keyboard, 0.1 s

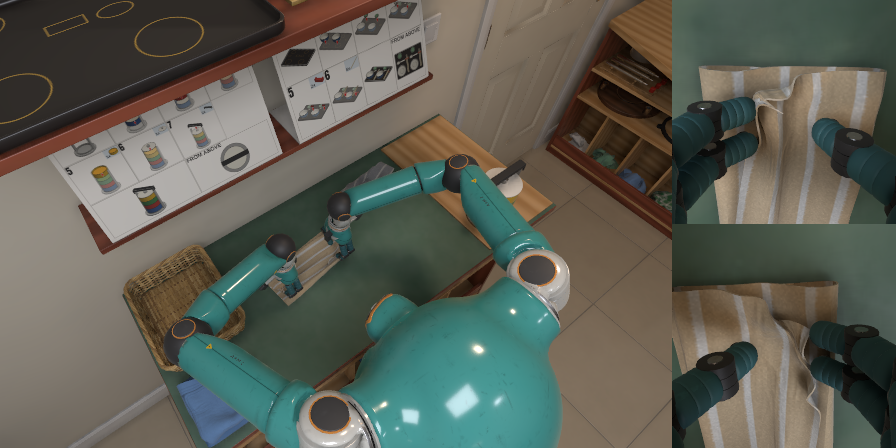R -30 1115 669, -8 99 9, 67 12 -73, 30, tips 0 -24 146, 12 23 147, -12 23 146. L -175 1115 552, -9 99 10, -68 -13 72, 31, tips 0 25 145, 12 -24 146, -12 -23 146. Base. Camera 1148, -2 83 56, 100 3 0

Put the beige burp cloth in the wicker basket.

R> d1 r1 j1 z5 L> d1 r1 s1 i1 z4 thumb 0 -1 -1
